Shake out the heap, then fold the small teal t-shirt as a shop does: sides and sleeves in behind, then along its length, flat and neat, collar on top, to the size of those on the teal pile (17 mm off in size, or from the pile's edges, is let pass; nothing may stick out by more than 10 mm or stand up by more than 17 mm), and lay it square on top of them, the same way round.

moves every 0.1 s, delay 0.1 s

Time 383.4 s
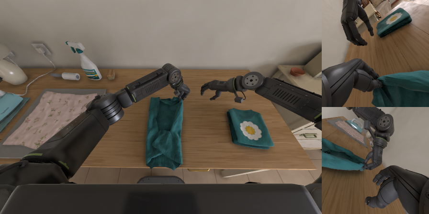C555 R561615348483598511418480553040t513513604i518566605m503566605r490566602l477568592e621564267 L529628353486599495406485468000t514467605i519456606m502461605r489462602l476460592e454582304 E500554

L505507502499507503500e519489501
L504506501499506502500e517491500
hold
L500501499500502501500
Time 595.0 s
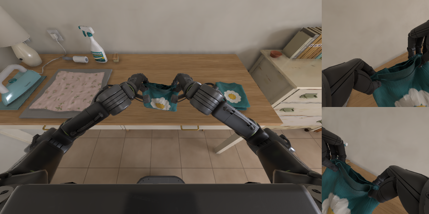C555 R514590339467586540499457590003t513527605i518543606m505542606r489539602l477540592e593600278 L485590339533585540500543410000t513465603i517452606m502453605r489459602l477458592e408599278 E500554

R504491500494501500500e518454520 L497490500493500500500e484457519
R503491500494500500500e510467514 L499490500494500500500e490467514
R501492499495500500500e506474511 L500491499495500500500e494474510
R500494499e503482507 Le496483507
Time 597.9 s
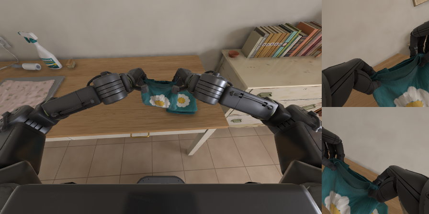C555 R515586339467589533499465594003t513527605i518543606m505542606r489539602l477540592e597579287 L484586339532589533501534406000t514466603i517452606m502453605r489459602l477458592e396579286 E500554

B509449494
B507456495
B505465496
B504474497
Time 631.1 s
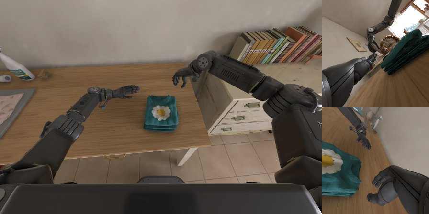C555 R526613365500600499416500555025t513521605i517558605m503558605r489558602l477560592e594567297 L456640364564575514426566484026t552416563i522381583m504374588r485381585l467399574e416595288 E500554

Rt503502500i500503501 Li500499498
Rt523511498i501517501m500510502r500505501l500501500 Lt496499501l500499499
Rt539528488i503541493m500535502r499523502l497508500
Rt538543474i504549483m500558489r498539497l493521496
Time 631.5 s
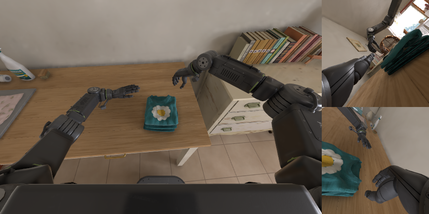C555 R526613365500600499416500555028t528527604i518570606m503565607r489561603l477561592e594567297 L456640364564575514426566484025t547413563i522380581m504371586r485378582l467397572e416595288 E500554

Rt517549464i503539479m500553480r497547486l491533487
Rt496541468i502522484m500533480r497539479l493531483
Rt492522482i501509491l496521485
Rt494508493i501504495m501506494r499510490
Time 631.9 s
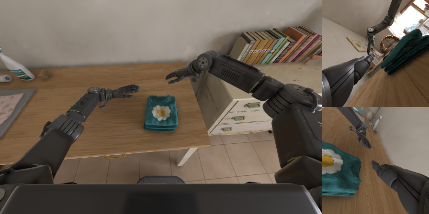C555 R526613365500600499416500555027t555582565i522618585m503626589r486615588l467597578e594567297 L456640364564575514426566484025t547413563i522380581m504371586r485378582l467397572e416595288 E500554

Rt494503500i500500499r500504496l500503496
R501500496501501500500t495502500i500502497l500501498 L500497495500498501500
R501500491502503501500l500501499e508498495 L501492487499495501500
R501500484503506502500e515498490 L503486479499492502500e459508461
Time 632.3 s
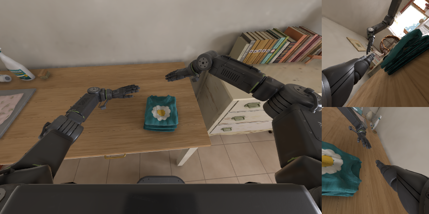C555 R526613365500600500417500555024t548587563i522618585m504629585r485622582l467603572e594567297 L455640363564576515426565483025t547413563i522380581m504371586r485378582l467397572e416595288 E500554

R502500478504508504500 L504481471498489503500
R502502474505509505500l500500499 L506479465498487504500
R502504471506510505500l500501499 L508478462498485504500
R501506468506511506500l500499500 L510479460497483505500
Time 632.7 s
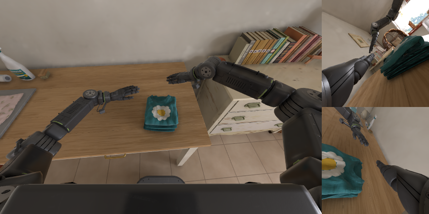C555 R527613359496600505422494563024t547587563i522618585m504629585r485622582l467603571e601567293 L457634355558579521426561472025t546413563i522380581m504371586r485378582l467397572e401596274 E500554

R501508465506512506500l500499501 L511480459497481505500
R500509467506512506500 L511484462497483504500
R499508473505510505500 L510488469498486503500
R499506479504508504500 L509493476499489503500e482471494
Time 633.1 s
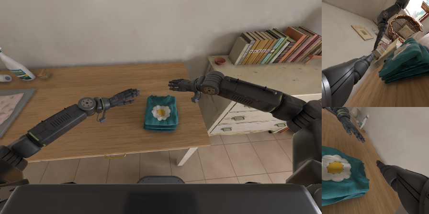C555 R527616350491599512431485571024t547587563i522618585m504629585r485622582l467603572e608570285 L459629344548583528429556457025t546413563i522380581m504371586r485378582l467397572e387589260 E500554

R499506483503506503500 L510495482499491503500e485466505
R499506483503506503500 L509496483499492502500e487456515
R500506483503506503500 L512495483499493500500e491449525
R500505484503506503500 L507497484499492500500e496446530
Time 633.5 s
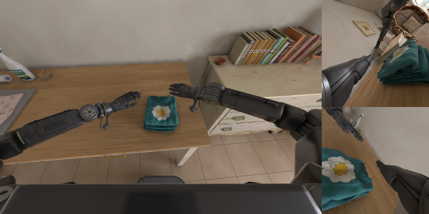C555 R526618343488598518439479576024t547587563i522618585m504629585r485622582l467603572e611574280 L462627337542585533434553447025t546413563i522380581m504371586r485378582l467397572e381578259 E500554

R499505485502505503500 L504499485499492501500e500455526
R499505486502505502500 L501500486498491502500e502469518
R499505486502505502500i500499500 L503501487498492502500e503481513
R499505484503505502500i501502497 L506502486498491502500
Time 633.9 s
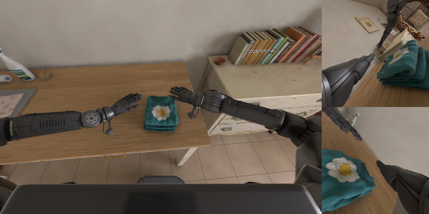C555 R526620338486597521444475579024t547587563i522618585m504629585r485622582l467603572e612577277 L464626332538585536439552440025t546413563i522380581m504371586r485378582l467397572e380563268 E500554

R497509478505507503500 L514503482498489502500
R496513471507510504500e500521482 L521504477498484502500
R492517467508511505500i500503496 L528507474497482503500
R489520466508511505500 L530509474497481503500
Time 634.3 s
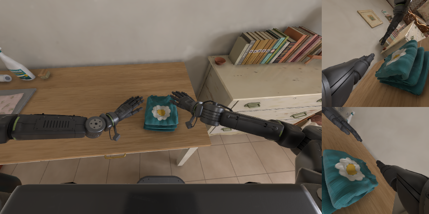C555 R525623331485595528453468582024t547587563i522618585m504629585r485622582l467603572e612582272 L469627327531586539448550431025t546413563i522380581m504371586r485378582l467397572e382560273 E500554

R487521468508510504500 L531511477497482503500
R486521470508510504500 L529511480498484502500e532533528
R487518474507508503500 L527510483498486502500e530537520
R488515477506507503500 L523509486499488501500e525538511
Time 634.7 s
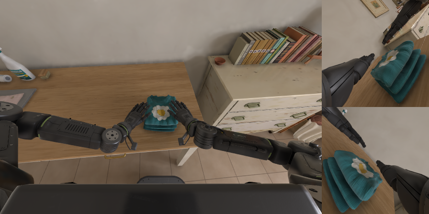C554 R520630321484591538465459584024t547587563i522618585m504629585r485622582l467603572e609593265 L478631319521589542462546420025t546413563i522380581m504371586r485378582l467397572e391567284 E500554

R492510484 L516506491499492501500e518528505
L508504495e509516501
R499502497501501500500i500499500 Le503505500
Ri500502497
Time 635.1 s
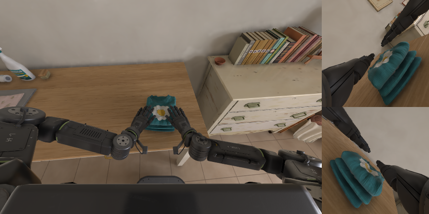C554 R518634317485589543470454584024t547587563i522618585m504629585r485622582l467603572e606600261 L483633317516589542469545416025t546413563i522380581m504371586r485379582l467397572e398577287 E500554

hold
hold
R499500501 L501500501
R498501503499500500500 L502500503e500504498
R496501506 L503501506e500506497
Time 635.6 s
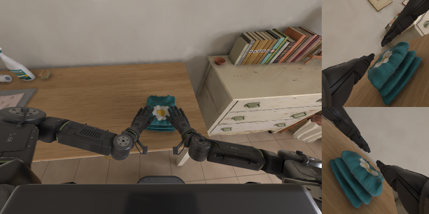C554 R518634317485589543470454584024t547587563i522618585m504629585r485622582l467603572e606600261 L483633317516589542469545416025t546413563i522380581m504371586r485379582l467397572e398578286 E500554

R496501507 L503501507e501506497
R496501508499500499500 L504502508499500500500e503504500
R495502507498500499500 L505502508
R495504507 L505503508499500500500
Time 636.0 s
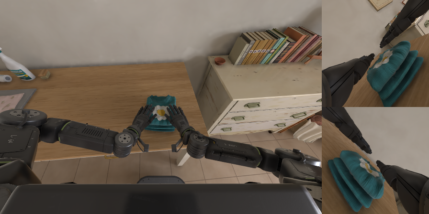C554 R517634319485589542470455584024t547587563i522618585m504629585r485622582l467603572e604601263 L484634319516589542468545416025t546413563i522380581m504371586r485379582l467397572e399579286 E500554

R496504507498500500500 L504504508499500501500
R496505507 L503505507
R497505505498500500500 L503506505499500501500
R498506503 L502506503
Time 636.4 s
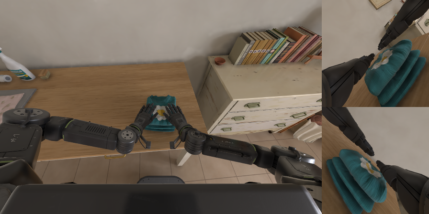C554 R515636322486590540470457585024t547587563i522618585m504629585r485622582l467603572e602602265 L486636322515590540468543416025t546413563i522380581m504371586r485379582l467397572e400580287 E500554

R499507500i500499500 L501506501499500500500
R500508499i501502497 L500507500
R500509499 L500509499
R500509499 L500510499
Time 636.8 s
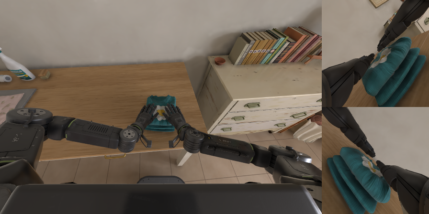C554 R515638323486591539470459586023t547587563i522617586m504629585r485622582l467603572e601602265 L486638323515591539468542415025t546413563i522380581m504371586r485379582l467397572e401581288 E500554

R500509499i500503496 L500510499
R500509499 L500509499
R500509499 L500509499
R500509499 L500509499
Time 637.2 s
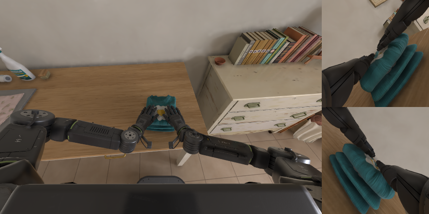C554 R515642323486591539470459586024t547587563i522618585m504629585r485622582l467603572e601603264 L486641323515591539468542415025t546413563i522380581m504371586r485379582l467397572e402582287 E500554

R500509499 L500509499
R500508499 L500507499
R500506499 L500506499
hold
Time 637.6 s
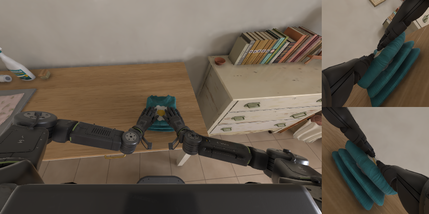C554 R515644323486591539470459586024t547587563i522618585m504629585r485622582l467603572e600604263 L486644323515591539468542415025t546413563i522380581m504371586r485379582l467397572e403584287 E500554

L500502499
Ri500499500
Ri500502497
hold
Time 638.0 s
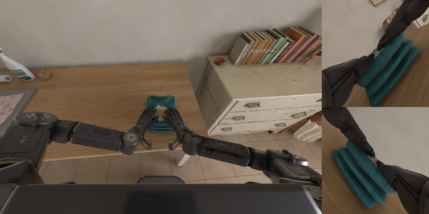C554 R515646323486591539470459586024t547587563i522618585m504629585r485622582l467603572e600605263 L486646323515591539468542415025t546413563i522380581m504371586r485378582l467397572e403585287 E500554

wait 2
R500500499
R500502499 L500501499
R500504499 L500504499
R500506499 L500506499
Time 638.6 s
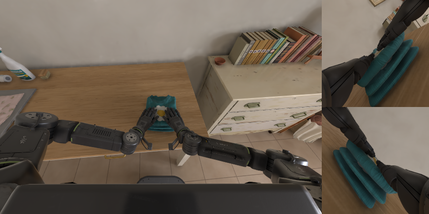C554 R515646323486591539470459586024t547587563i522618585m504629585r485622582l467603572e600605263 L486646323515591539468542415025t546413563i522380581m504371586r485379582l467397572e403585287 E500554

R500507499 L500507499
R500507499i500499500 L500507499
R500508499i501503496 L500507499
R500508499 L500507499
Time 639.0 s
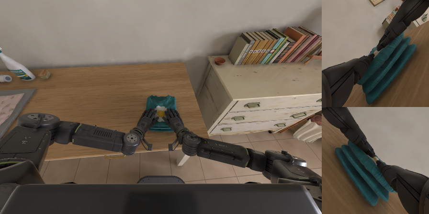C554 R515648323486591539470458586024t547587563i522618585m504629585r485622582l467603572e599606262 L486648323515591539468542415025t546413563i522380581m504371586r485378582l467397572e403586286 E500554

R500507499i501504494 L500507499
R500505499i501501498 L500506499
R500504499i501501497 L500506499
R500503499i500501497r499499501 L500505499t501500499i500500501
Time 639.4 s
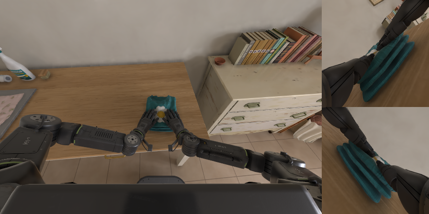C554 R515650323486591539470458586025t547587562i522619583m504630585r486622581l467603572e599606261 L486650323515591540468542415025t546413563i522379581m504371585r485378582l467397572e404587286 E500554

R500503499i500501496 L500505499
R500504499i500501495 L500505499
Ri501503493m500499501 L500504499
R500503499 L500503499m500501501
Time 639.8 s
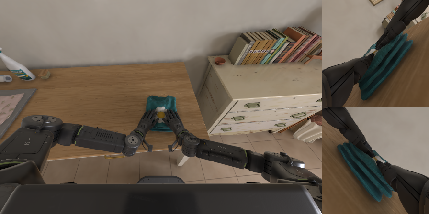C554 R515652323486591539470458586025t547587562i522620579m504630585r485622581l467603572e599607261 L486652323515591540468543415025t547413562i522379581m504371585r485378582l467397572e404588286 E500554

R500503499i500501500 L499503499t500500501
R500504499i500498505r500499501 L499504499
Rm500498502 Li500501500
R500503499i500499503 L500504499m500501502r499501501
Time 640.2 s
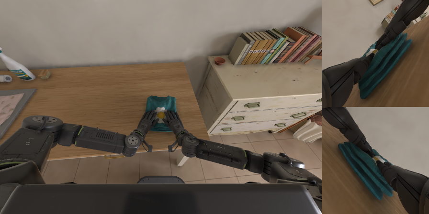C554 R515653322486591539470458586026t547587562i523622579m504630585r485622582l467603572e598607261 L486653323515590540468543415025t547413562i522379581m504371585r485378581l467397572e404588286 E500554

R500503499i499499502 L500504500i500501501
R500504499 Lt500501501
R500504500 L499503499i500502502
R501504500i500498501m500498502 L499504499
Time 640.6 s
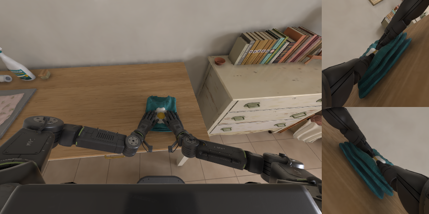C554 R515653322486591539470458586025t547587562i522621581m504629585r485622582l467603572e598607261 L486654323515590540468543415025t547413562i522379580m504371585r485378581l467396572e405589286 E500554

R501504500
Ri500499501m500498503 L500504499
R500504499 L500504500
L499504500i500501502
